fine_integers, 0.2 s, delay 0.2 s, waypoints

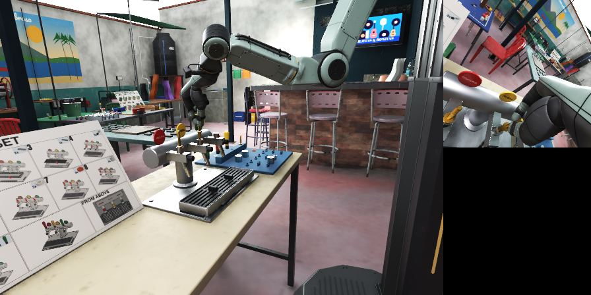R 596 179 1022, -4 -18 -98, 84 -54 7, 0, tips 20 47 148, 22 68 150, 9 54 76, -14 51 68. Base. Camera 261 948 1149, 31 -92 -25, -95 -31 -4
59648,17908,102236,26298,14282,-1888,0,1960,4694,14799,2201,6807,14960,851,5395,7587,-1362,5081,6791,0,0,0

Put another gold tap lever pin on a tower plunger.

59738,17841,101887,26298,14295,-1868,91,2260,5794,14499,2369,5707,14583,850,5394,7573,-1360,5085,6783,0,0,1
